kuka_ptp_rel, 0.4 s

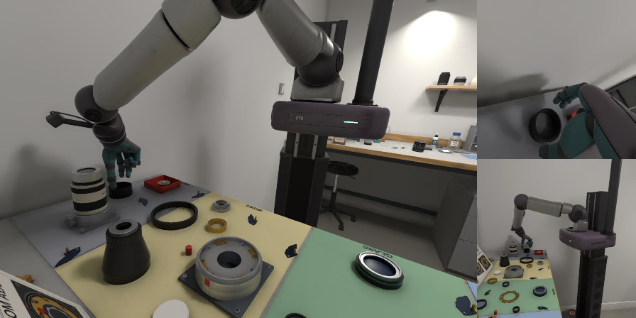R joints 25 80 -51 76 21 48 94, 274 -498 49, 0 1 -100, -91 -42 0, 72, tips 15 3 124, 24 90 126, 7 91 126, -10 40 66, -22 39 59. Torso joints 781. Base. Camera 727 -28 281, -93 -26 -26, -28 96 6

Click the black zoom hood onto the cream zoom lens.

PTP_REL {A1 0.58, A2 2.93, A3 0.95, A4 -1.62, A5 0.70, A6 -1.13, A7 1.31}
